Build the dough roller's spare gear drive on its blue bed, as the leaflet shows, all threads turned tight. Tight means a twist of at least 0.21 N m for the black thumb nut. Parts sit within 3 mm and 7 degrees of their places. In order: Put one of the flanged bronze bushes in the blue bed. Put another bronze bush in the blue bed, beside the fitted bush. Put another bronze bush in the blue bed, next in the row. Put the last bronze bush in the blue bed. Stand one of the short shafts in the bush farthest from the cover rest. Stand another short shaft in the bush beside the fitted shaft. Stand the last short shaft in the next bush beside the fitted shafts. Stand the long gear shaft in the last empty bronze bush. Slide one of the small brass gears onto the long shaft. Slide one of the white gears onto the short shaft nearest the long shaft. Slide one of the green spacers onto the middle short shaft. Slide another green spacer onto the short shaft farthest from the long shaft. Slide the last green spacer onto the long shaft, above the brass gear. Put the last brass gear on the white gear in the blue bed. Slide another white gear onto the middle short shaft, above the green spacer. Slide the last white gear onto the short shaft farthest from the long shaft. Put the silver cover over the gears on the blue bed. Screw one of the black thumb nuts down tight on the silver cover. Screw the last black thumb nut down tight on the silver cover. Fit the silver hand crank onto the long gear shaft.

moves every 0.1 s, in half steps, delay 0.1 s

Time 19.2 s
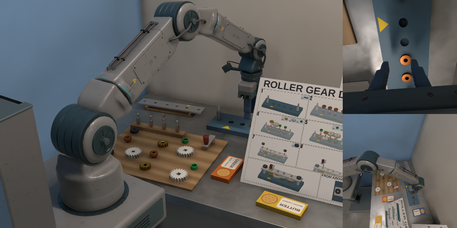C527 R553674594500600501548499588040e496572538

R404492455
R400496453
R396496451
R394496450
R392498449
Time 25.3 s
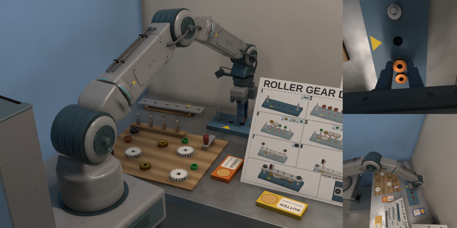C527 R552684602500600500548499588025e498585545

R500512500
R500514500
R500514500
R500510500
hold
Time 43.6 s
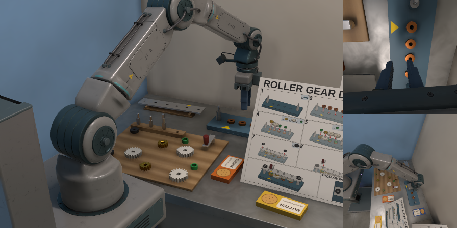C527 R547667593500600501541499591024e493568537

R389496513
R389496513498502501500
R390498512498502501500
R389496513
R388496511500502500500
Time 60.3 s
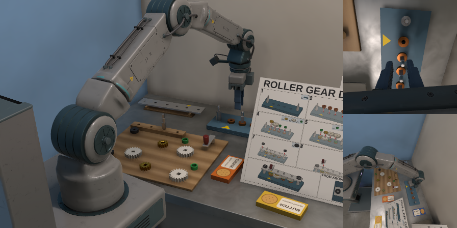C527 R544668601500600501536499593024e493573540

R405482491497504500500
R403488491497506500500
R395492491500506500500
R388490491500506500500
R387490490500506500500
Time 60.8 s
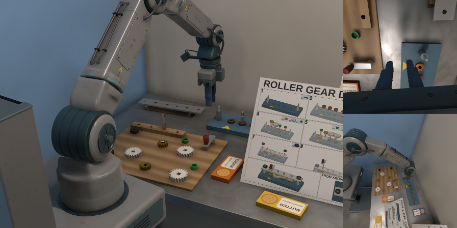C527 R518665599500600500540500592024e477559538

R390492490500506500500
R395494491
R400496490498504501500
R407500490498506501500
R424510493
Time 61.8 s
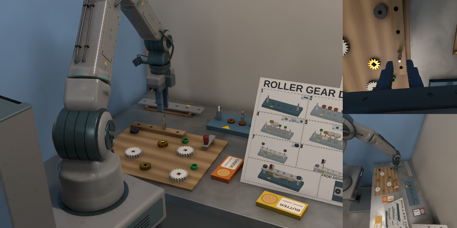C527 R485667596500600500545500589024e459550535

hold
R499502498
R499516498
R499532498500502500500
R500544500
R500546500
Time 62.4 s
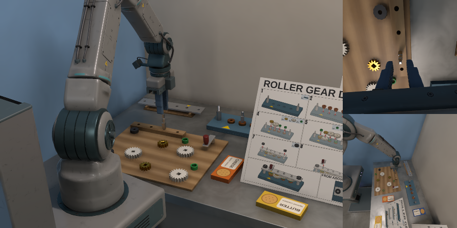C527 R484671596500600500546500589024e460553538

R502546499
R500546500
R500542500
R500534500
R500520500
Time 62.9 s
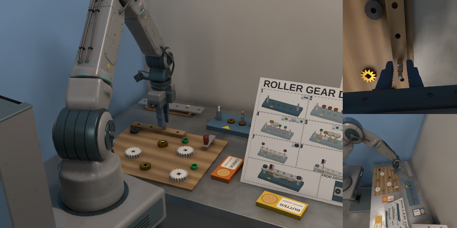C527 R485683596500600500546500589024e461559543

hold
hold
R500500500501500502476
hold
hold
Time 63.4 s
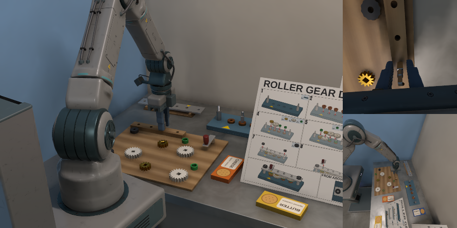C527 R484684596500600500546500589009e462559543

hold
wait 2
R500480500
R503460500
R522444504
R545444508
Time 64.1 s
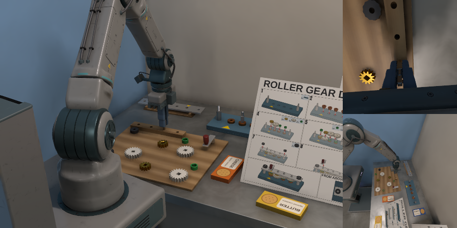C527 R485679596500600500546500589009e462556540

R570456512
R583472513500502500500
R591484514
R593488517500502500500
R599490518500502500500
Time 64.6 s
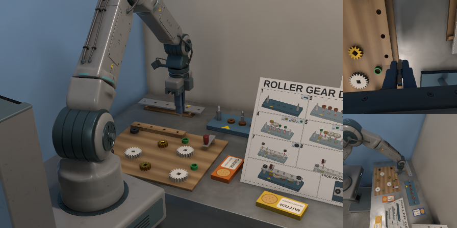C527 R504671599499600500546500589009e471558540

R602492519
R602492519
R599492518502502499500
R595496516
R586504515500502500500
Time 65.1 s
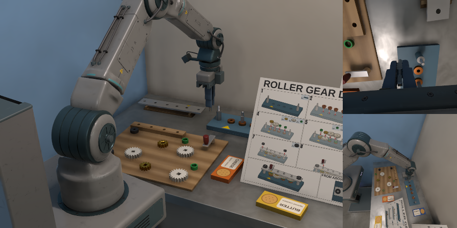C527 R529669604499600501548500588009e485569542

R570524512
R551542510
R526546506
R508538501502500499500
R500522500
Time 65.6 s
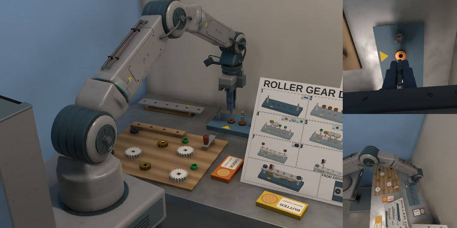C527 R543676607499600500548500588009e492580545

hold
R500500500
hold
hold
R498504501
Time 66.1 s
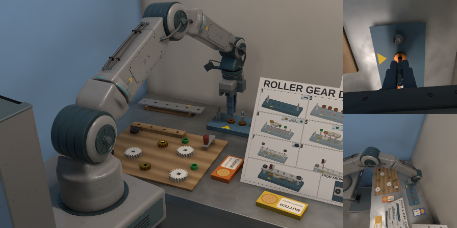C527 R542678606500600501548500588009e492580546

R498510501
R498514501
R498516501
R500522500
R500526500
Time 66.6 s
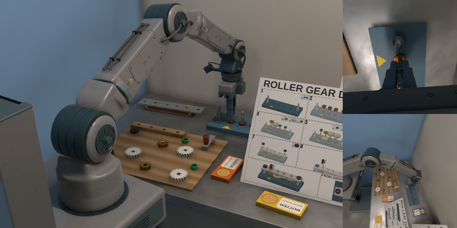C527 R542681607499600501548500588009e493583546

R500518500
R500506500
hold
hold
R500502500500500500510
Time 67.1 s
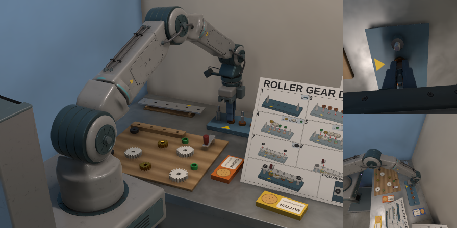C527 R542684607500600501548499588009e493584547

R500502500500500500509
hold
hold
R500486500
R500464500
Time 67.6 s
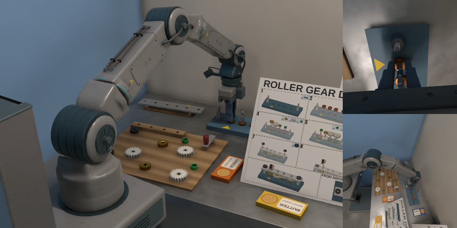C527 R542684607499600501548500588018e493584547

R499434498
R496412498
R479416488500496500530
R449446473500488500500e469428470
R424480458498482501500e462426468
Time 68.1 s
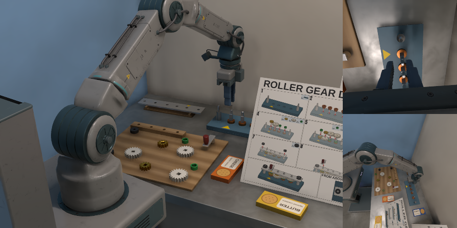C527 R538667604500600501545499589048e488570542

R413502454498480501500e459434470
R409516452500480500500e457442474
R402522449500480500500e457448474
R399524444499478498500
R399524444498476501500
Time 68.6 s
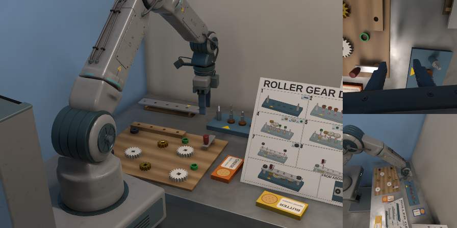C527 R514670592500600501528499596048e477555535

R400524446498478501500
R406524447498480501500
R408526450500480500500
R413530454500480500500
R432532463498484501500
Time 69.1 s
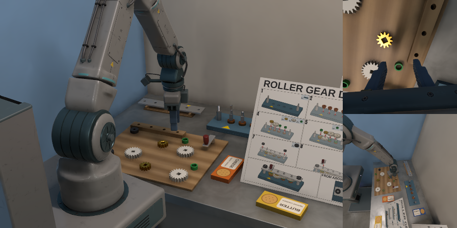C527 R490677579500600501510499599048e468548530

R453534475498490501500
R476526487
R491514494500498500500
R499504498
hold
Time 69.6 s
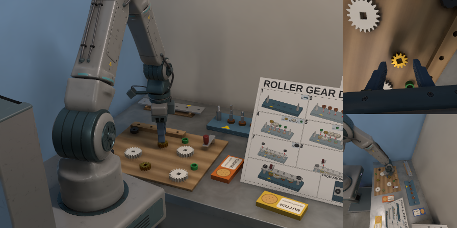C527 R484682575500600500505500600048e466549532

R500500500
R500502500
R500514500
R502526499
R502532499
R502528499
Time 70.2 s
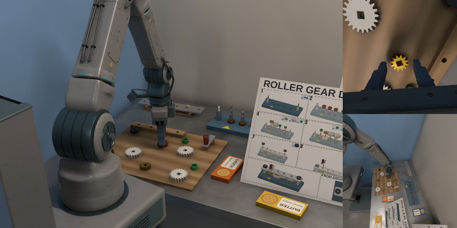C527 R484687575500600500505500600048e467552535

R500518500
hold
hold
R500498500500500500474
hold
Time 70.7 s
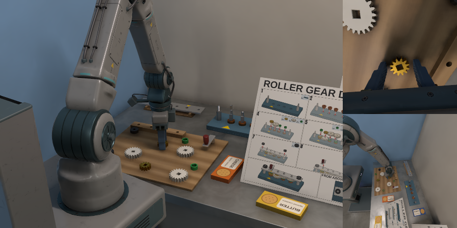C527 R484689575500600500505500600040e468553536

R500500500
hold
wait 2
R500476500
R507454503500502500500
R530440515500510500500
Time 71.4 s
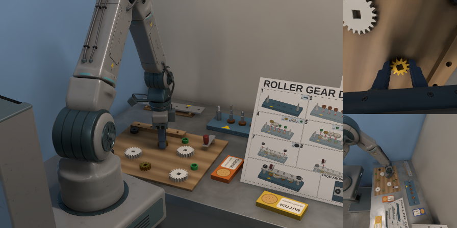C527 R484686575500600500505500600033e467550533

R557444528500520500500
R577454543500526500500
R586466545500530500500
R594474549500532500500
R599476553500534500500
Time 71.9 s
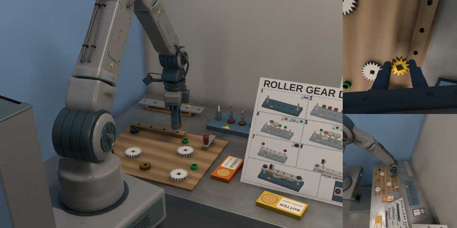C527 R500674583500600500525500597033e472552533

R603476555500536500500
R603476555502536499500e543544523
R601476553502536499500
R598478551502534499500
R592482550500532500500
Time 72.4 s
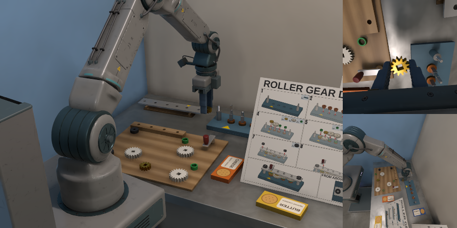C527 R526668597499600500553500585033e482563539

R584490546500530500500
R566504534500524500500
R543516523502514499500
R520514511502506499500
hold
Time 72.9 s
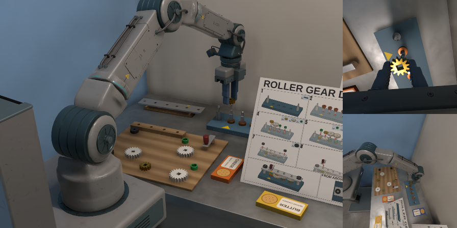C527 R542668606499600500569501572033e490577545

hold
hold
hold
R498504501
R498510501
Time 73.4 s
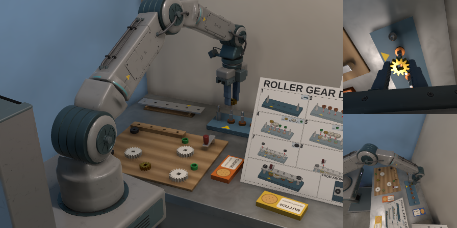C527 R543669606499600500569500572033e490577545

R500514503
R500518500
R500528500
R500538500
R500538500
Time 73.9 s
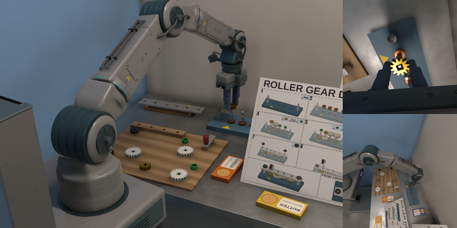C527 R542675607499600500569500572033e491580546

R500532500
R499528498
R500528500
R500530500
R500526500
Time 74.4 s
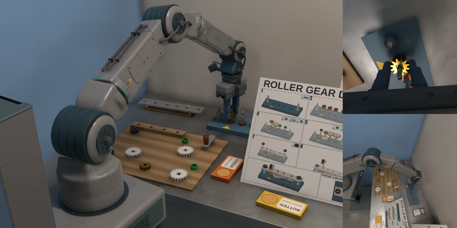C527 R542683607499600500569500572033e492584548

R500516500
R500506500
hold
hold
R500504500500500500510
R500504500500500500509
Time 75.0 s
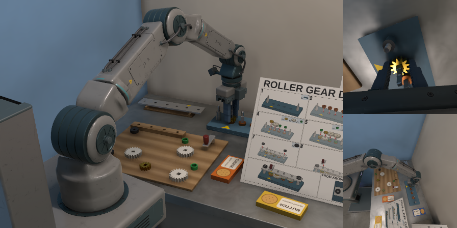C527 R542685607499600500569500572043e492585548

hold
hold
R500486500
R500466500
R500440500
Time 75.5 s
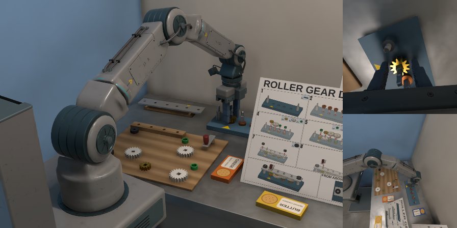C527 R543682607499600500569500572042e492584548

R500418500
R489416488500500500527
R470432468500498500500
R450460447
R440482437500498500500
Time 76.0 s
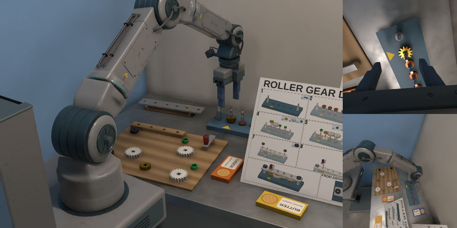C527 R537666601500600501569500573069e486568541

R437500429498496501500
R433508427
R431510424500496500500
R429510421500496500500
R426510420
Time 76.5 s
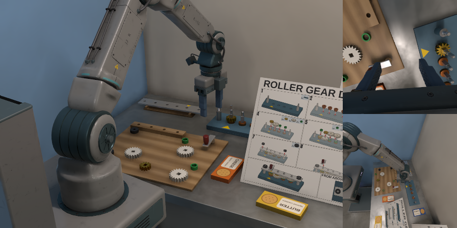C527 R520667583500600501566499575069e476552531

R430512422498496501500
R433514427
R437518432
R447532442500498500500
R463554458
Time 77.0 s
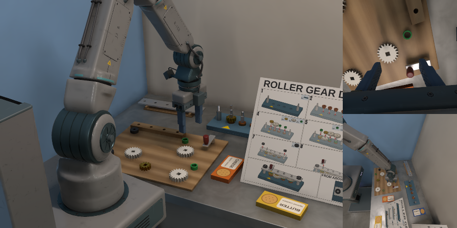C527 R504672565500600501565499576069e469544523

R479562478
R491556491
R499536498
hold
hold
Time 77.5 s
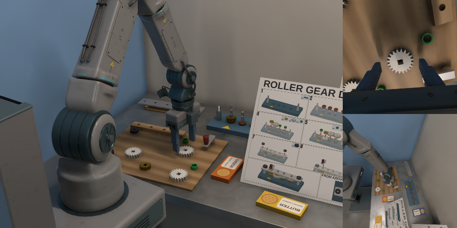C527 R501683562500600501564500576069e472548528

hold
hold
R500514500
R502526499
R502532499
R502526499
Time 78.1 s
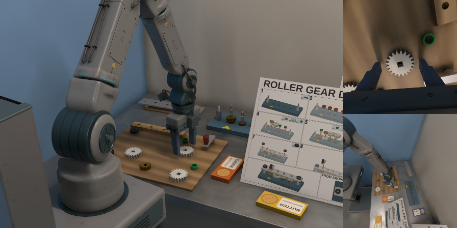C527 R502687562500600501564500576069e474551531

hold
hold
R500500500
R500500500500500500473
hold
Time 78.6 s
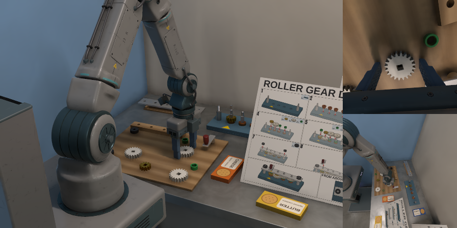C527 R502689561500600501564500576054e475552532

hold
hold
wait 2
R500478500
R500450500e484468470
R501418502e472452454
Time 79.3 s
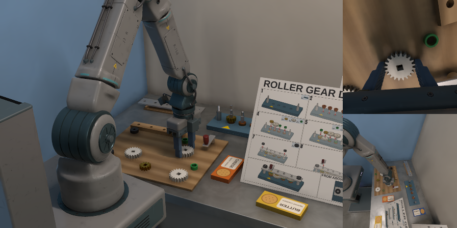C527 R502686562500600501564500576053e473549529

R508406504e468452449
R530420525500496500500e482472468
R556446544497494500500e507500495
R573470558497492500500
R580484564500492500500
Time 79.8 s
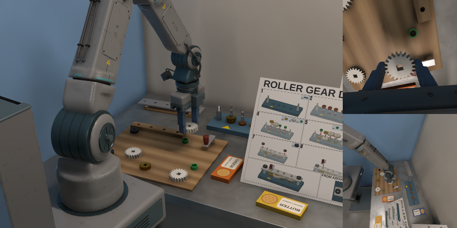C527 R509668567500600500562500578053e472545524

R583490569503490500500
R590494571502490499500
R595496575500490500500
R593496576500490500500
R588496572502490499500
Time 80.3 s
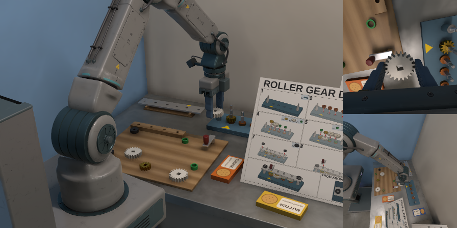C527 R531666585499600500555500583053e484558534

R585498567502490499500
R577510563502490499500
R568524555502492499500
R542538534
R516540513
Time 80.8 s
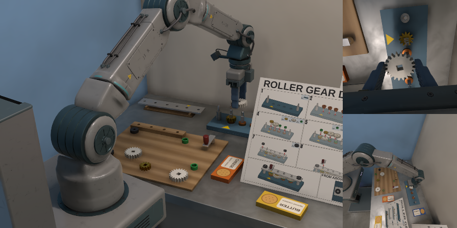C527 R551668601500600500548500588053e496578541

R501526502
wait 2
R500500500
hold
R498502501
R498506501
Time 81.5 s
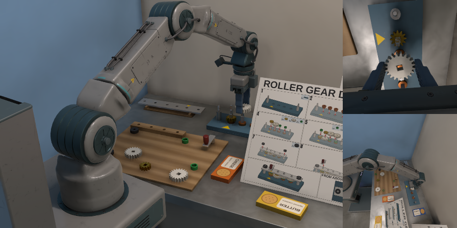C527 R551673602500600501548499587053e497579542

R498512501
R500514500
R500518500
R500524500
R500528500
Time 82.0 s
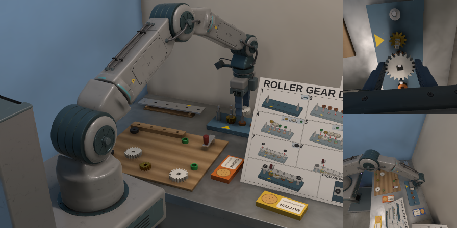C527 R551676602500600501548499587053e497582543

R500528500
R500520500
hold
hold
hold
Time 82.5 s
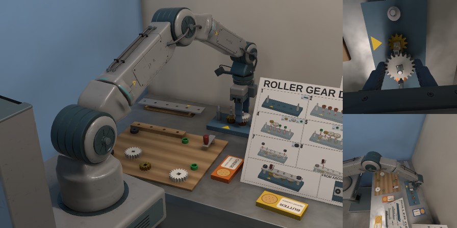C527 R551681602500600501548499587053e498584544

R499500498500498500500
hold
R500504497
R502506499
R500508500
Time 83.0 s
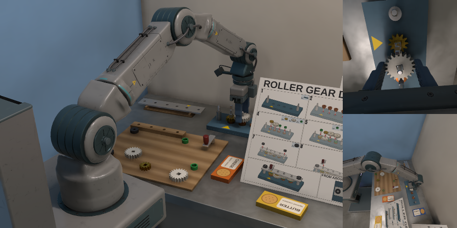C527 R551682602500600501548499588053e498584544

R500510500
R500512500
R500514500
R500510500
hold
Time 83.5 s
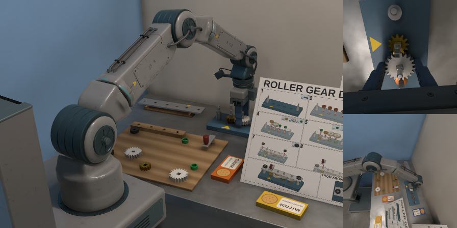C527 R551685602500600501548499588053e498586544

hold
R500502500498498501510
hold
R500502500500500500500
R500498500
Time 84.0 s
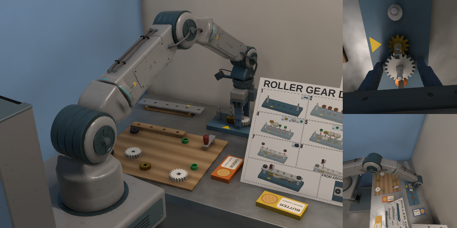C527 R551685602500600500547500588063e498586544

R500484500
R500462500
R499434498
R498410497
R480416489
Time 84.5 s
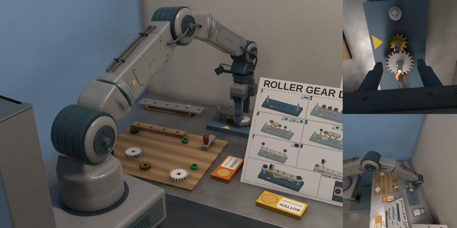C527 R551676602500600501547499588063e496579542

R448446475
R420484464
R411506458
R407520456498502501472
R402528452
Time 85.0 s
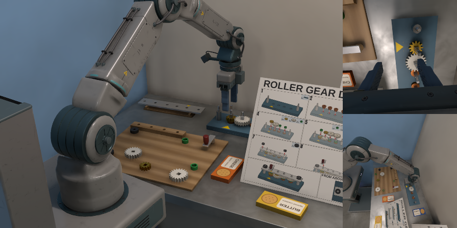C527 R535668594500600501547499588063e485562537

R398530453
R400530453
R407530456
R414534458
R428536465
